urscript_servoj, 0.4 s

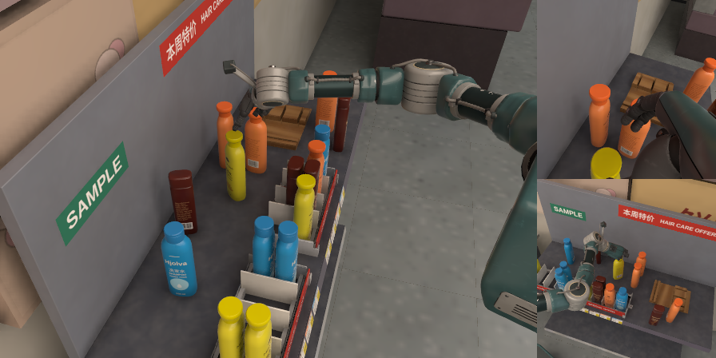R joints 74 32 -78 67 31 -75 120, 766 -234 268, 45 15 -88, 35 -94 1, 64, tips 15 7 124, 24 86 125, 6 86 125, -10 40 66, -21 39 60. Torso joints 880. Base. Camera 119 600 975, 42 -63 -65, -83 -56 1
servoj([1.2901, 0.5566, -1.3584, 1.1623, 0.5429, -1.3109, 2.0891])
rq_move(85)
set_thumb([0.015, 0.007, 0.124])
set_index([0.024, 0.086, 0.125])
set_middle([0.006, 0.086, 0.125])
set_ring([-0.010, 0.040, 0.066])
set_little([-0.021, 0.039, 0.060])
set_torso([0.880])
set_base([0.000, 0.000, 0.0000])

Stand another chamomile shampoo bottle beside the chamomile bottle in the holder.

servoj([1.2707, 0.5345, -1.3616, 1.1275, 0.5253, -1.2877, 2.0961])
rq_move(112)
set_thumb([0.015, 0.012, 0.124])
set_index([0.024, 0.080, 0.125])
set_middle([0.006, 0.081, 0.125])
set_little([-0.021, 0.039, 0.059])
set_base([0.000, 0.000, -0.0002])
